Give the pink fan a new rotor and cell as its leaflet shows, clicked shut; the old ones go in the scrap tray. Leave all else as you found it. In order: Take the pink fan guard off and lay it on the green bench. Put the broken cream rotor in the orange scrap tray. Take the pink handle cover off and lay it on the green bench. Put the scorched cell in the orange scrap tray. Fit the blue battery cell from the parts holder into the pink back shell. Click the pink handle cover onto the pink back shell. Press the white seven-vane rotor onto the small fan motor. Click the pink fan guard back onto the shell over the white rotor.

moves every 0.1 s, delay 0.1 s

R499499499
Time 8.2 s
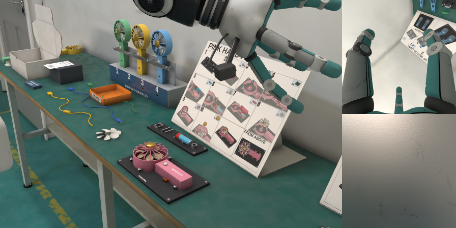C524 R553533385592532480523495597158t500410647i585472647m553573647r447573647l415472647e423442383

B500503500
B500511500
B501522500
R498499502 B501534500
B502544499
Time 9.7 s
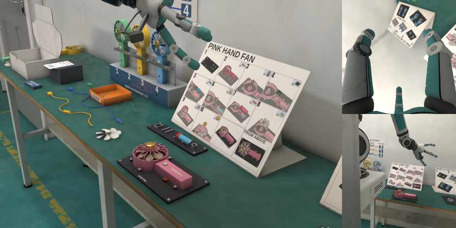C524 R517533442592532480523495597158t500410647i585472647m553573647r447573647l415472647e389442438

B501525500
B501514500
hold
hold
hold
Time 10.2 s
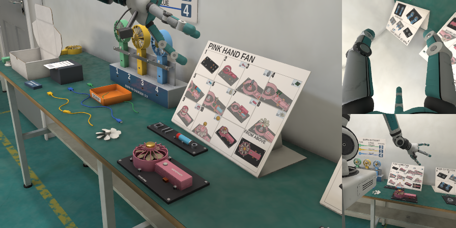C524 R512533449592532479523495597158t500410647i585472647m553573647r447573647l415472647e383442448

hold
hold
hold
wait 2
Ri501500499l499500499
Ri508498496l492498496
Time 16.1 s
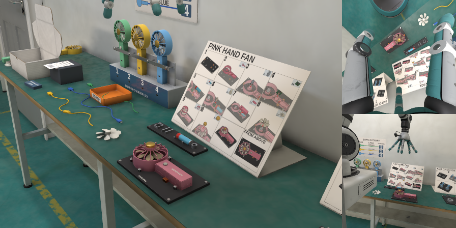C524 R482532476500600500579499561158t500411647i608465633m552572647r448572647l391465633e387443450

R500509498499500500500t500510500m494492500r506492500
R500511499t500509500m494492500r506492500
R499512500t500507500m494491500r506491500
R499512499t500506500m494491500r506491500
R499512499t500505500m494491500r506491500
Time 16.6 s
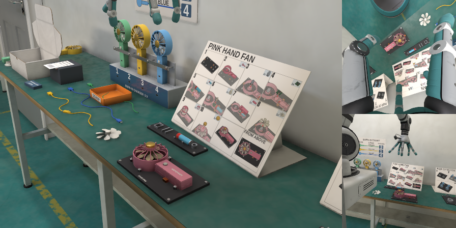C524 R482537476500600499579500561133t500425647i608465633m543560647r457560647l391465633e388444451

R499512498t500506500m494491500r506491500
R499511499t500507500m498497500r502497500
R499511499t500508500m497497500r503497500
R499512499t500508500m498497500r502497500
R499512499t500501500m497496500r503496500
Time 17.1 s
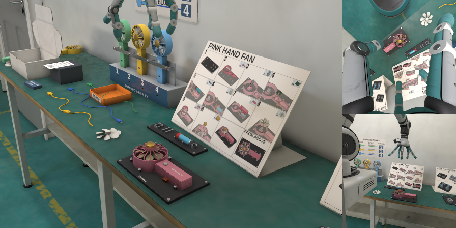C524 R482544476500600499579500561111t500435647i608465633m537551647r463551647l391465633e390444451

R499510499t500511499i502499498m491487498r509487498l498499498
R500506499500500500500t500499500i504499496m500499500r500499500l496499496
R500504499t500501500
Rt500501500i502499498m502504500r498504500l498499498
Rt500501500i502499498m502503500r498503500l498499498
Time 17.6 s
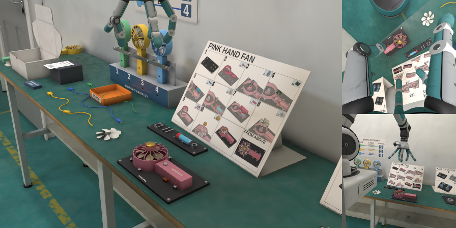C524 R483549476500600499579500561098t500440647i608465633m533545647r467545647l392465633e392445452

hold
hold
R499500499t500499500i504499496l496499496
R499504499e500504500
R499509499i503499498e500510500
R499513499i505498496e500515500
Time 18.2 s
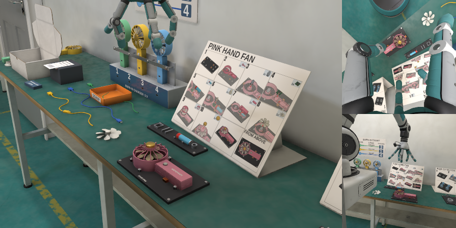C524 R482550476500600499579500561102t500441647i608465634m535548647r465548647l392465633e392446452

R499517499i504499496e500518500
R499521499i503499497e501520500
R499525498e502521500
R499523499i504499496e501521500
R499520499i503499497e500521500
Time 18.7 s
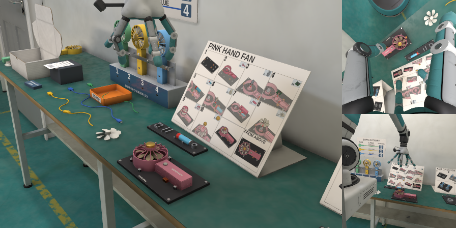C524 R482560475500600499579501561102t500441647i610464631m535548647r465548647l392465634e393455452

R499520499i503499497e500521500
R499520499e500521500
R499520499e500521500
R499520499e500521500
R499519499e500521500
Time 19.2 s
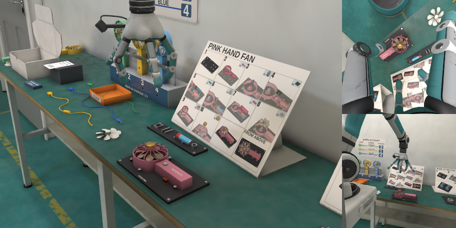C524 R482572476500600499579501561102t500441647i611464631m535548647r465548647l392465634e393467452

R500520499e501521500
R500519499e500521500
R499520499e500521500
R499519499e500521500
R499520499e500521500
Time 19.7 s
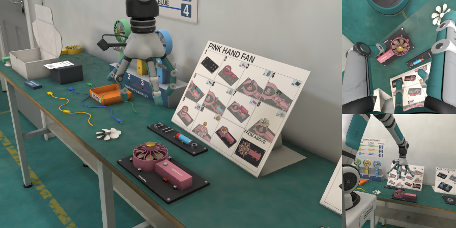C524 R482583475500600499579501561102t500441647i612464630m535548647r465548647l392465634e393478452

R499521499e500521500
R499521499e500521500
R499520499e500521500
R499518499e500521500
R499519499e500521500
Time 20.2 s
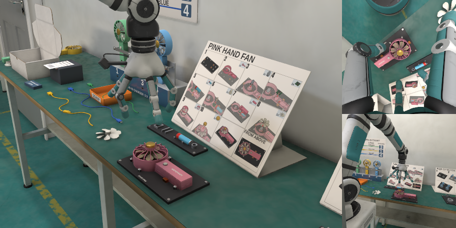C524 R482594475500600499579501561102t500441647i612464630m535548647r465548647l392465634e393489452

R500520499e500521500
R499521499e501521500
R499519499e500521500
R499517499e499521500
R500513499e498520499
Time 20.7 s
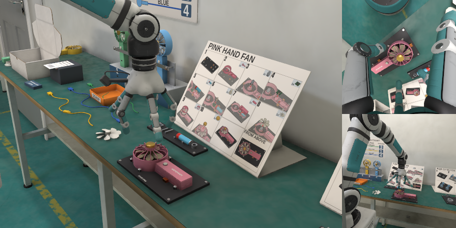C524 R482605475500600499579501561102t500441647i612464630m535548647r465548647l392465634e393500452

R500509499e499514500
R499504499e500506500
hold
hold
hold
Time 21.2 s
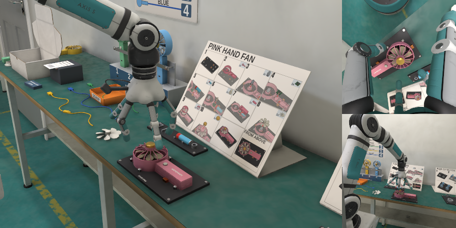C524 R482610475500600499579500561102t500441647i612464630m535548647r465548647l392465634e392506452

R501503500
R503507501500501500500
R504514501
R504520501501501500500
R502524500
R500525499
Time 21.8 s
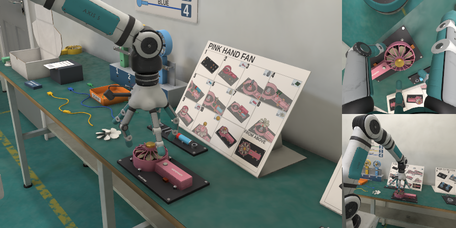C524 R484615476500600500580501560102t500441647i612464630m535548647r465548647l392465634e396507453

R499522499
R499517499
R500510500
R500505499
R499502499
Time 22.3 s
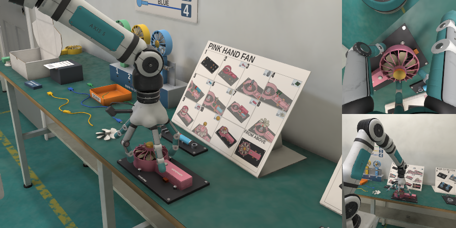C524 R484626476500600500580500560102t500441647i612464630m535548647r465548647l392465634e401510454

hold
hold
Rt500502500i501500499m499499500r501499500l495498495
Rt500505500m497496500r503496500
Rt500508500m495493500r505493500
Rt500510500i502499498m493491500r507491500l496499496
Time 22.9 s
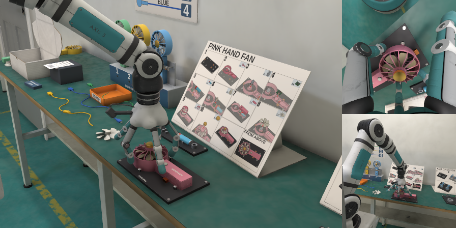C524 R484627476500600500580500560099t500443647i611464631m534547647r466547647l391465633e401510454

Rt500503499i502499498m498498499r502498499l497499497
Rt500514497i500499500m492489498r509489498l499500499
Rt500527492i497501503m485479494r516479494l502501501
Rt500533488i494502505m481474491r519474491l504501504
Ri493503506r519474491l505501504
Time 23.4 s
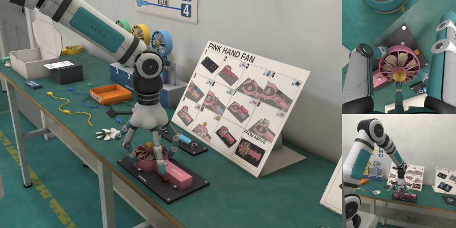C524 R484627476500600500580500560090t500450646i609464632m532543647r468544647l394466635e401510454

R500498499t500534487i494502505m480472490r521471490l504501503
R500495499i494502505l504501503
R500489499l503501502
R502482498500500498500
R507480495501501495500
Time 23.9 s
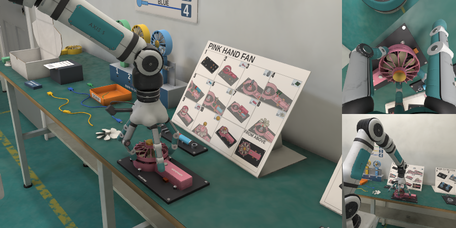C524 R484624476500600500580500560089t500450646i601467639m532543646r468544646l400467640e400509454

R514478492502501491500m479473490l502501501
R521480488503502487500l503501502
R526484486503502483500l504501502
R530490484503503481500t500533488l504501502
R532493483503503481500
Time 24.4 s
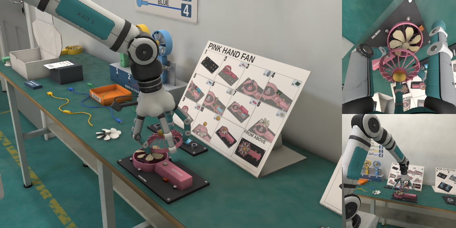C524 R496614471522597504580479557089t500450646i600468640m531543646r468544646l404468642e394506451

R532497482502503482500l504502502
R532499482502503484500
R533501483501503492500m479473490l504501502
R534503483499503500500
R533508484498503509500l503501501
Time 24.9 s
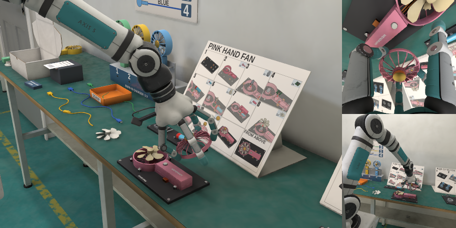C524 R514614462544590505576460551089t500450646i600468640m531543646r468544646l409470644e396507448

R531513485499503515500
R530518486499504518500
R528522487499504518500
R526524488499503518500
R524524488499502516500
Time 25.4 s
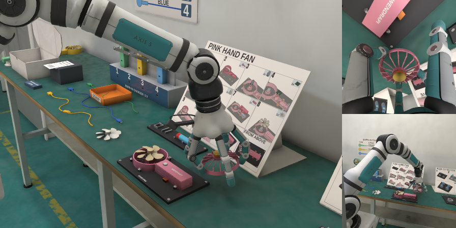C524 R530623455516599501587485547089t500450646i600468640m531543646r468544646l411471645e422522448

R518522491499502512500
R510518495500501507500
R504511498
R501505499500500500500
hold
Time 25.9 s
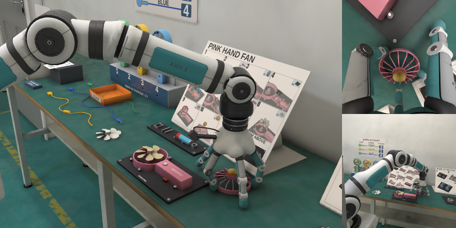C524 R536633451500600500589500545089t500450646i600468640m531543646r468544646l411471645e438542447

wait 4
R499499501
hold
hold
hold
Rt500518496m489486497r512485497
Rt500499500m500500501r500500501
Rm500501500r500501500
R499500500m500501500
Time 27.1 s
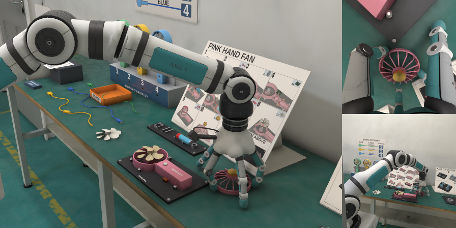C524 R537633452500600500589500545091t500449646i600468640m532544647r468545647l411471645e438542447

Rt500501500m500501500r500500499
Rt500500499m500501500r500501500
Rt500497500m502503500r498503500
Rt500497500m503504500r498503500
Rt500497500m503504500r498503500
